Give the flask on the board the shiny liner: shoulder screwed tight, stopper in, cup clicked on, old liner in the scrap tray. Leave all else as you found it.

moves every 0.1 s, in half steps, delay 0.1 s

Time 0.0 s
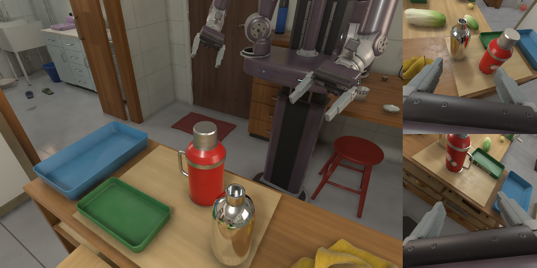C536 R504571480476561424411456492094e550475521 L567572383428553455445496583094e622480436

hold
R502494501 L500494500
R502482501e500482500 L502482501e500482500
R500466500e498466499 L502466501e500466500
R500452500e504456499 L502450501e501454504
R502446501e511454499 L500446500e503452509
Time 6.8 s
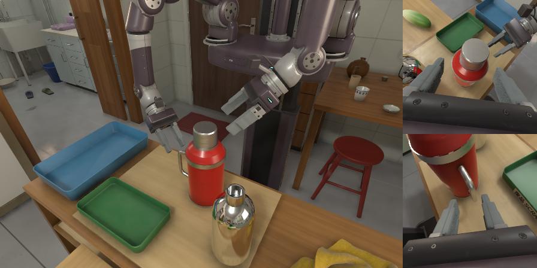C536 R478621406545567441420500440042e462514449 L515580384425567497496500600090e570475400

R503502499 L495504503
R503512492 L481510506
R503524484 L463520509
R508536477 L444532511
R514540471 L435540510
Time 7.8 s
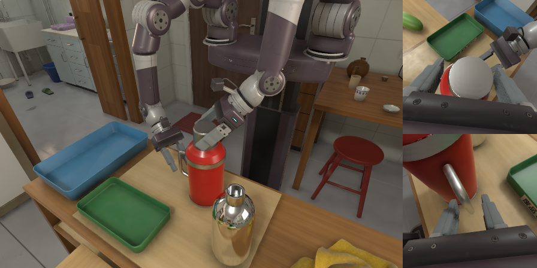C536 R483634396545567440420500440042e466527441 L496594385426567497496500600090e554489400

R502498501 L502500501
hold
R502498501500500500460 L502498501500500500460
R502498501500500500460 L502498501500500500460
R502498501500500500469 L502498501500502500460
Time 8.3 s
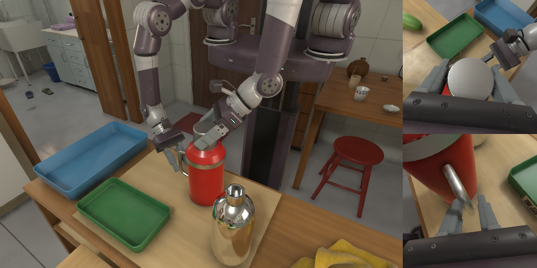C536 R483634396545567440420500440016e467527441 L495594386426567497496500600069e553489400

L502498501500502500490
L502498501500500500490
L502498501500500500490
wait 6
L502490501
L502482501
L502474501
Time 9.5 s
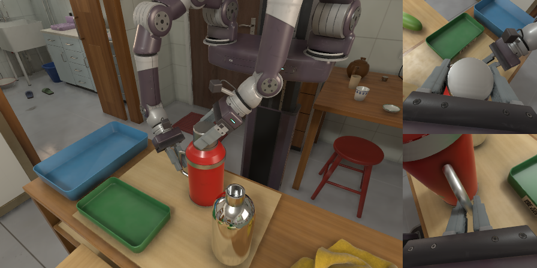C536 R483634396545567440420500440015e467527441 L495594385426567497496500600069e554488400

L505472504
L504464501
L502454501
L502456501
L501464503
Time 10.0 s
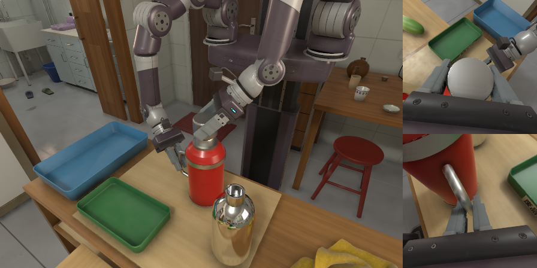C536 R483634396545567440420500440015e467527441 L495583385426567497497500600069e558480404

L502480501
L502492501
hold
hold
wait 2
L503498503
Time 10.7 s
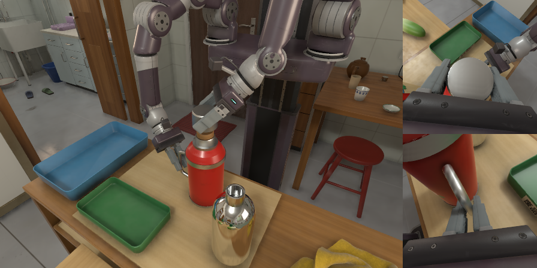C536 R483634396545567440420500440015e467527441 L495581385426567498497500600069e559478404

hold
L503498503
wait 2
L515498492
L529498482
L551498468
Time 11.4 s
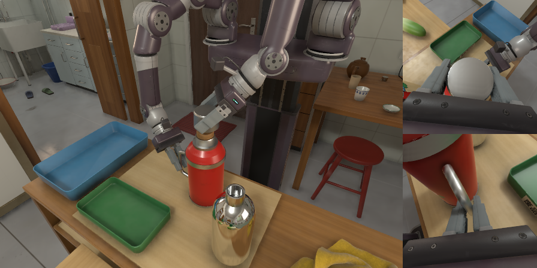C536 R483634396545567440420500440015e467527441 L498581384426567498497500600069e560478403

L568498455
L581502447
L584512444
L578532448
L568556455
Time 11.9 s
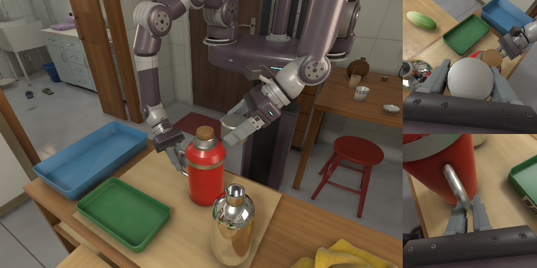C536 R483634396545567440420500440015e466527441 L519585369425566498497500600069e572480392

L546580471
L526596485
L510602495
L504604499e482596458
L503604503
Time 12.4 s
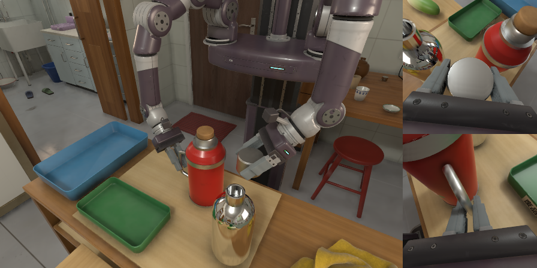C536 R483634396545567440420500440015e466527441 L524611365425567498497499600069e573502378

L503606503
L503606503
L501604503
L501600503
L501592503
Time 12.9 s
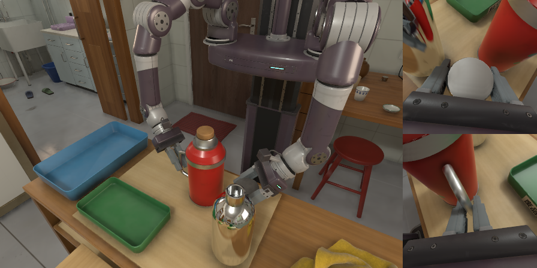C536 R483634396545567441420500440015e466527441 L524636365425567498497499600069e571529373

L501572503
L501552503
L501536503
L501524503
L502512501
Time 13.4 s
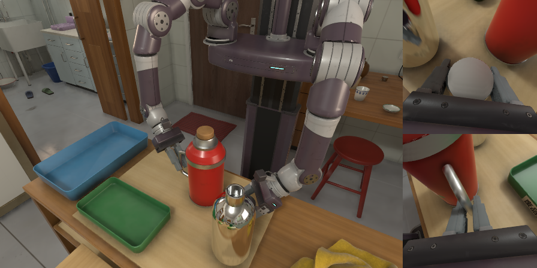C536 R483634396545567440420500440015e466527441 L524650366426567497497500600069e571543374

hold
hold
hold
L502498501
hold
hold
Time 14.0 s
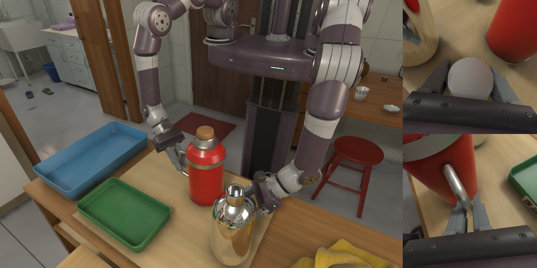C536 R483634396545567441420500440015e466527441 L524650365426567497497500600069e571543374

hold
L500500500500500500519
hold
hold
L501498503
